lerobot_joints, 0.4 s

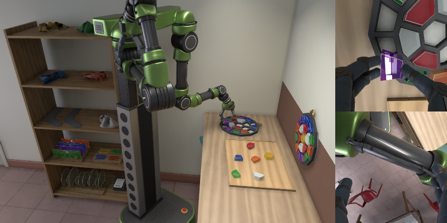R joints 29 79 129 20 115 -14, 232 -344 1566, 0 0 -100, 100 0 0, 126, tips 0 -75 146, 12 74 147, -12 74 147. L joints 74 -10 102 32 -67 123, 236 555 881, 0 1 -100, 92 39 0, 30, tips 0 24 145, 12 -23 146, -12 -23 146. Torso joints 763. Base. Camera 981 -1061 1855, -56 69 -46, 78 62 -2
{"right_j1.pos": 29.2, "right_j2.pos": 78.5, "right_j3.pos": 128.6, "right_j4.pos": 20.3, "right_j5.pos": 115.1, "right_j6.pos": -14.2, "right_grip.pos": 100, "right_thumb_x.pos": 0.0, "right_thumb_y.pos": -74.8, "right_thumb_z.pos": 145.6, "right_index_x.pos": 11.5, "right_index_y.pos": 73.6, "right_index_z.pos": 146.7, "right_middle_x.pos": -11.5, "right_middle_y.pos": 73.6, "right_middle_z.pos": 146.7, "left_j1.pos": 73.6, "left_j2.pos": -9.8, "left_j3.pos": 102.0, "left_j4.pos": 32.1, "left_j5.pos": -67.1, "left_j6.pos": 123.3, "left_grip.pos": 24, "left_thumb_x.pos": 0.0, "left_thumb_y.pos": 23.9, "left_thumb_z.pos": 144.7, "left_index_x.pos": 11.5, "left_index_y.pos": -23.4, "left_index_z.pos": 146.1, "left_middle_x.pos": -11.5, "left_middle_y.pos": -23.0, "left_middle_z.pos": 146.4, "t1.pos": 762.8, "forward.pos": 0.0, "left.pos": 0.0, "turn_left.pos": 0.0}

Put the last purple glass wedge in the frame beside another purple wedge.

{"right_j1.pos": 29.2, "right_j2.pos": 78.5, "right_j3.pos": 128.6, "right_j4.pos": 20.3, "right_j5.pos": 115.1, "right_j6.pos": -14.2, "right_grip.pos": 100, "right_thumb_x.pos": 0.0, "right_thumb_y.pos": -74.8, "right_thumb_z.pos": 145.6, "right_index_x.pos": 11.5, "right_index_y.pos": 73.6, "right_index_z.pos": 146.8, "right_middle_x.pos": -11.5, "right_middle_y.pos": 73.6, "right_middle_z.pos": 146.8, "left_j1.pos": 74.5, "left_j2.pos": -10.3, "left_j3.pos": 100.4, "left_j4.pos": 24.8, "left_j5.pos": -57.7, "left_j6.pos": 139.6, "left_grip.pos": 12, "left_thumb_x.pos": 0.0, "left_thumb_y.pos": 16.1, "left_thumb_z.pos": 142.4, "left_index_x.pos": 11.5, "left_index_y.pos": -16.5, "left_index_z.pos": 144.1, "left_middle_x.pos": -11.5, "left_middle_y.pos": -16.1, "left_middle_z.pos": 144.7, "t1.pos": 762.8, "forward.pos": 0.0, "left.pos": 0.0, "turn_left.pos": 0.0}
